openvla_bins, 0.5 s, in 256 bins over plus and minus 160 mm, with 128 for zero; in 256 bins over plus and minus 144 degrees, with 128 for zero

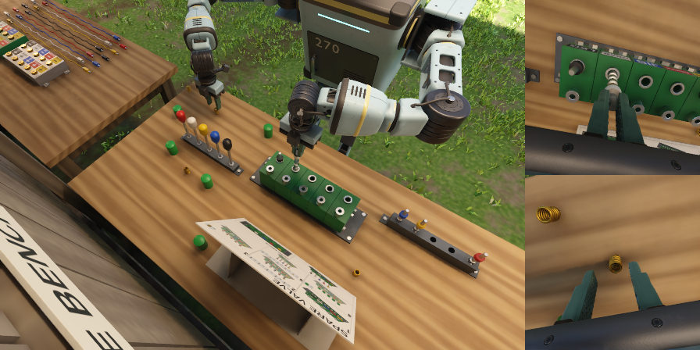R -202 -296 1186, 4 52 85, 80 49 -34, 40. L 108 -73 870, 3 52 85, 80 50 -33, 10. Base. Camera 904, -3 -52 -85

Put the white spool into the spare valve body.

128 128 128 128 128 128 94 128 132 134 128 128 128 0 128 128 128
